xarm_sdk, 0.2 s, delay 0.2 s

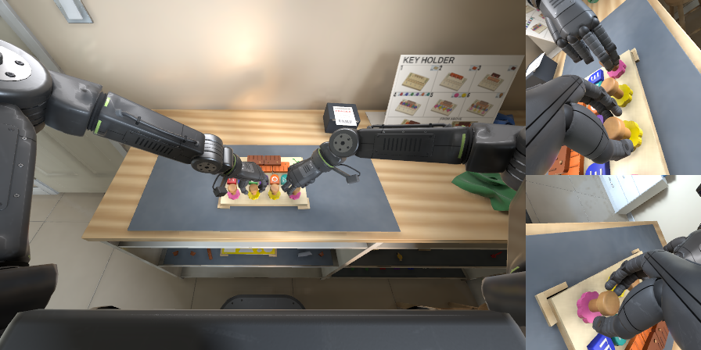R 445 -101 65, 19 7 -98, -40 92 -1, 34, tips 13 16 105, 20 62 105, 5 63 105, -8 34 54, -18 33 49. L 440 29 64, -1 1 -100, -30 95 1, 31, tips 13 -18 104, 19 -60 105, 5 -62 105, -9 -33 55, -18 -33 49. Base. Head 0 54. Camera 128 -1 572, 59 0 -81, 0 -100 0
right.set_servo_cartesian([445.5, -101.1, 64.7, -179.5, 11.6, -156.6])
right.set_gripper_position(355)
right.move_thumb(12.5, 15.9, 104.6)
right.move_index(19.9, 61.8, 105.0)
right.move_middle(5.4, 62.6, 105.2)
right.move_ring(-8.0, 34.2, 54.1)
right.move_little(-17.7, 32.5, 48.8)
left.set_servo_cartesian([440.1, 28.9, 64.0, 179.2, -0.6, -162.7])
left.set_gripper_position(324)
left.move_thumb(13.1, -17.9, 104.3)
left.move_index(19.4, -60.4, 105.3)
left.move_middle(5.3, -62.1, 105.5)
left.move_ring(-8.7, -33.4, 55.1)
left.move_little(-18.3, -33.0, 49.0)
base.move(0.0, 0.0, 0.0)
head.move(0.1, 53.9)

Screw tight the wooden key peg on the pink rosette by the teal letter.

right.set_servo_cartesian([444.1, -101.4, 64.2, -179.6, 34.4, -160.0])
right.set_gripper_position(358)
right.move_thumb(12.4, 16.0, 104.6)
right.move_middle(5.5, 62.8, 105.3)
right.move_ring(-8.0, 34.1, 55.8)
right.move_little(-17.7, 32.5, 49.7)
left.set_servo_cartesian([443.7, 29.4, 65.8, 179.9, 0.1, -187.6])
left.set_gripper_position(315)
left.move_thumb(13.0, -17.8, 104.3)
left.move_index(19.4, -59.7, 105.2)
left.move_middle(5.3, -60.7, 105.1)
left.move_ring(-8.8, -33.4, 55.2)
left.move_little(-18.2, -33.0, 49.0)
